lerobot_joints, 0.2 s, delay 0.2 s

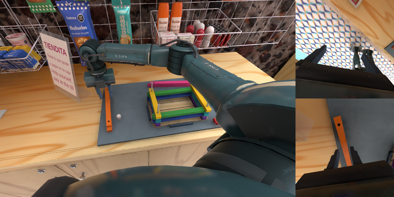R joints 81 23 -84 73 -98 90 68, 551 -119 69, 0 0 -100, -33 -94 0, 34. L joints -18 127 27 86 125 -96 13, 420 419 337, 0 0 -100, 0 -100 0, 110. Torso joints 398. Base. Head -34 46. Camera 97 -45 474, 58 -39 -71, -56 -83 0
{"right_j1.pos": 81.3, "right_j2.pos": 23.3, "right_j3.pos": -83.5, "right_j4.pos": 73.0, "right_j5.pos": -98.5, "right_j6.pos": 90.4, "right_j7.pos": 68.4, "right_grip.pos": 31, "left_j1.pos": -18.1, "left_j2.pos": 127.2, "left_j3.pos": 27.5, "left_j4.pos": 86.1, "left_j5.pos": 124.9, "left_j6.pos": -96.5, "left_j7.pos": 13.1, "left_grip.pos": 100, "t1.pos": 397.7, "forward.pos": 0.0, "left.pos": 0.0, "turn_left.pos": 0.0, "pan.pos": -33.8, "tilt.pos": 45.6}

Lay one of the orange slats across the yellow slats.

{"right_j1.pos": 78.7, "right_j2.pos": 23.2, "right_j3.pos": -84.5, "right_j4.pos": 72.1, "right_j5.pos": -100.1, "right_j6.pos": 87.3, "right_j7.pos": 67.8, "right_grip.pos": 0, "left_j1.pos": -18.1, "left_j2.pos": 127.3, "left_j3.pos": 27.5, "left_j4.pos": 86.1, "left_j5.pos": 124.9, "left_j6.pos": -96.5, "left_j7.pos": 13.1, "left_grip.pos": 100, "t1.pos": 397.7, "forward.pos": 0.0, "left.pos": -0.1, "turn_left.pos": 0.0, "pan.pos": -33.7, "tilt.pos": 45.6}
